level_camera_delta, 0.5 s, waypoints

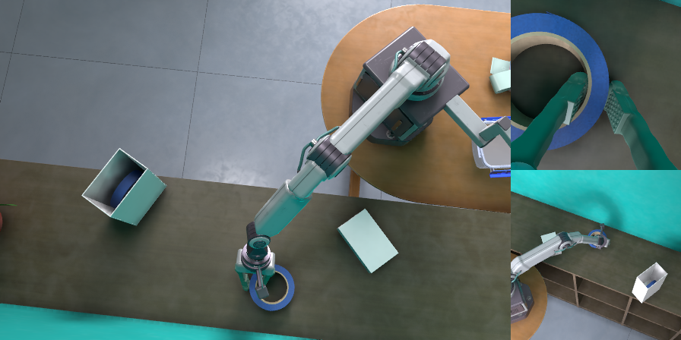R -4 1176 -44, -5 86 -51, -99 0 11, 17. Camera 1200, 0 98 20, 100 0 0

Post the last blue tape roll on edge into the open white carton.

R477444491496503522492
